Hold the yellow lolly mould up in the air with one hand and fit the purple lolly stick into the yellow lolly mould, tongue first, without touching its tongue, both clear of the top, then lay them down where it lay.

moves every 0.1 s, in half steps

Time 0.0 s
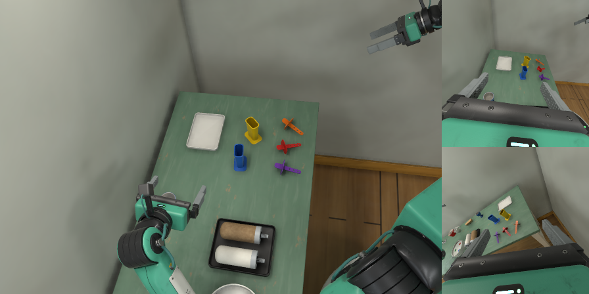C555 R593712480414550509531538587110e693756448 L460711372521544587597504474110e489756276

R502498498500500500466 L502498498500500500460
R496500498500498500500 L508500502500498500460
R486502495502496500500 L516502509498494498460
R470506493504494500500 L525508519494486496470
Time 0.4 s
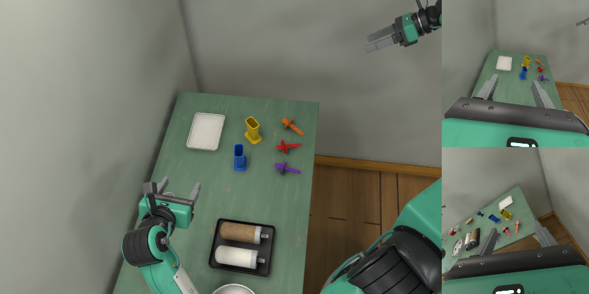C555 R590713479414550508529537588076e692756448 L462711373519545587597503478060e489756275

R456510490506490500500 L537514530492480496500
R441514485506486498500 L550518540490474494500
R429516483508482498500 L560520547488470493500
R423516480508482498500e436504509 L566522549486466491500e491496514
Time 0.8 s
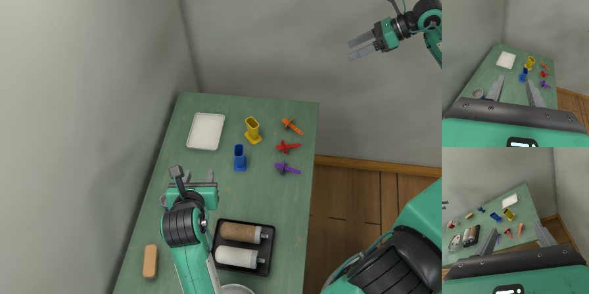C555 R576717477414551500519532593076e683756450 L473716383503552586600497498046e490756274

R423518480508482500500e434504505 L566524549486466491500
R421518480508482500500e436502505 L566524549488466491500
R423518482508482498500e436498505 L566522549488466491500
R423518482508482498500 L568522549486466491500
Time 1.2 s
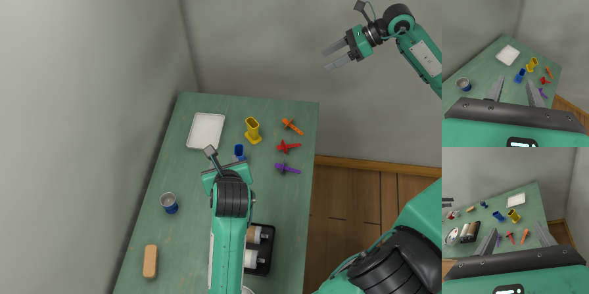C555 R558721473415552491507526596076e669756451 L487722394485560578597491525046e485754283

R423516482510482500500 L568524549486466491500e483504609
R423518480510480500500 L568524549486466491500e492508624
R423518480508480498500 L570522549486466491500e483484617
R423516482508482498500 L568522547488466491500e475458609
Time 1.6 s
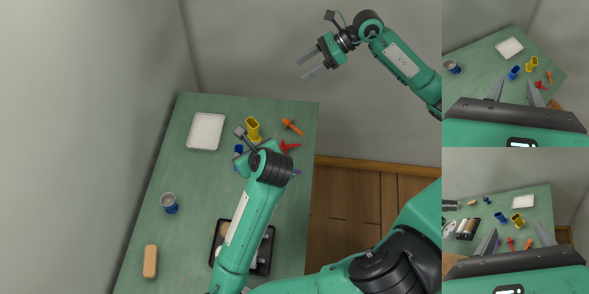C555 R541726469418554482492520598076e655754452 L502728405470569566586489550046e482753307

R421518480510482500500 L568524545486466489500e479452611
R423518480508482500500 L570524545486468489500e491450618
R425518482508482498500 L572524547486468491500e499444618
R435526483510482498500 L570528545486468491500e493418608
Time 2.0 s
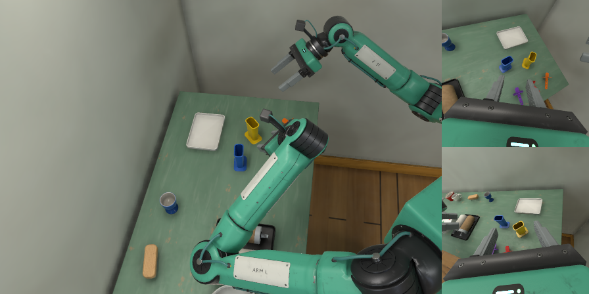C555 R523731466421556475479514597076e641751452 L517734415461577550570490571046e479741333

R445534485510480498500 L566530543486466489500e487392598
R463548488510480498500 L555542533486466489500e500410582
R478562491510478500500 L543556524486468491500e511444565
R490574494510478500500 L531576513486470491500e510472541
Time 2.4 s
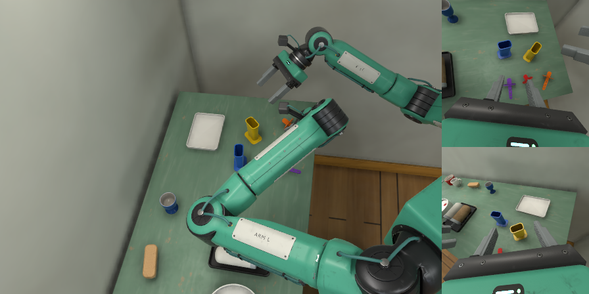C555 R516743463426559466463507593076e634750449 L527745422455584531549494587046e480723351

R498580496510478498500 L518590503488470489500e507480522
R502576496510480498500 L508592496490474490500e503484512
R504568496508482498500 L504584494490478492500e502486510
R504552496506486498500 L502566494492482494500e500480510
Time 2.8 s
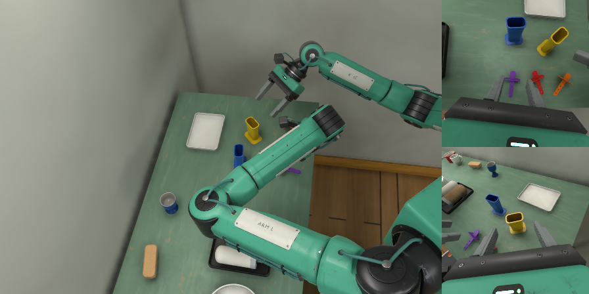C555 R516759463432562460450501587076e633752447 L528764422456588515531499595046e481719355

R504534498504490498500 L502544496496488496500e500476510
R502516498504494500500 L502522496498494498500e500486506
R502504498502498500500 Le500496502
L502500498
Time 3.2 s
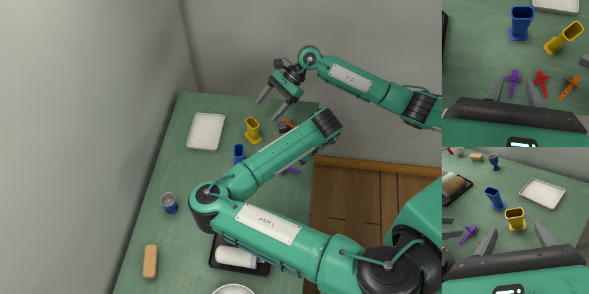C555 R516763463434563459447500585076e633753447 L528769422456589512527500596046e481716357

hold
hold
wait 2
R502494498 L502496496
hold
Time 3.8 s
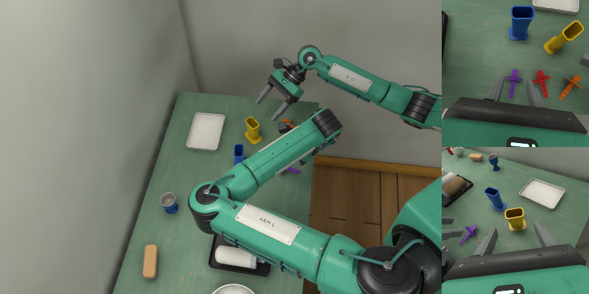C555 R516762463434563459447500585076e633753447 L529768421456589512527500596046e481716357

hold
hold
R494510494 L498508500e502498502
R487522487 L492520502500498500500e498490500
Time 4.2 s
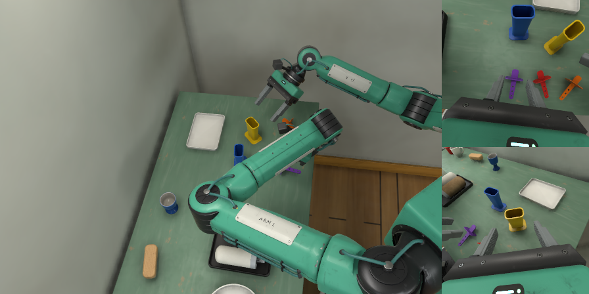C555 R515764462434563459447500585076e633753447 L528770421456589512527500596046e481716357

R475534481 L486532503e496490498
R467542476 L482542503e496496496
R465544474500498500500 L482544503e498508494
R465536476 L482538503e500518492
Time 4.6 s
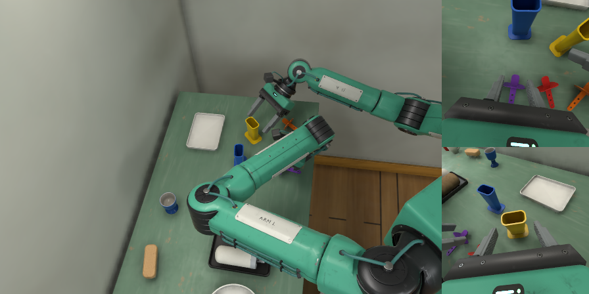C555 R508773458435563458446500584076e628755443 L524779423456589512526500596046e480715356

R469528479 L486530503e500518492
R477524481 L490522502e502514496
R487514487 L494514502e500504498
R494506494 L498508500e500504498
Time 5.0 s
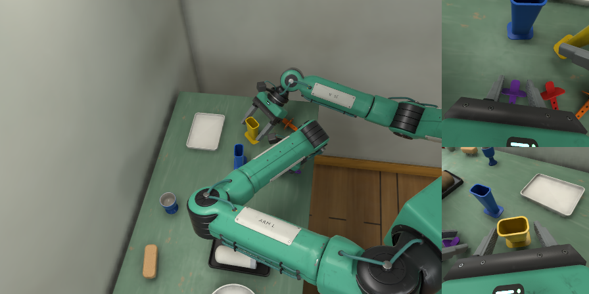C555 R503778454435563458446500584076e623755440 L522784423456589512526500596046e480718355

R498500496 L500502500e500500500
Le502502502
hold
R502498500500500500462 L502498500500500500460
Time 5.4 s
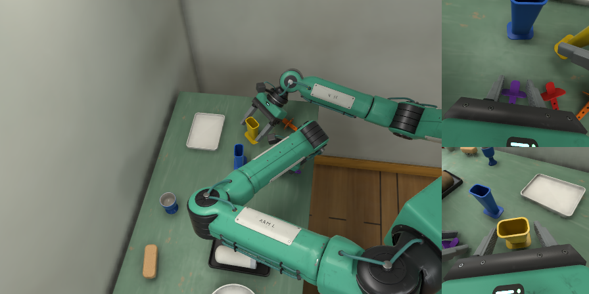C555 R503778454435563458446500584076e623755439 L521784423456589512526500596046e480718354

L502498500500500500460
L502498498500500500462
hold
hold
hold
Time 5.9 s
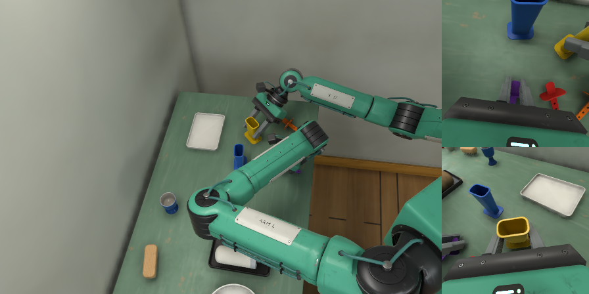C555 R503778454435563458446500584045e623755439 L522784423456589512526500596017e480718354

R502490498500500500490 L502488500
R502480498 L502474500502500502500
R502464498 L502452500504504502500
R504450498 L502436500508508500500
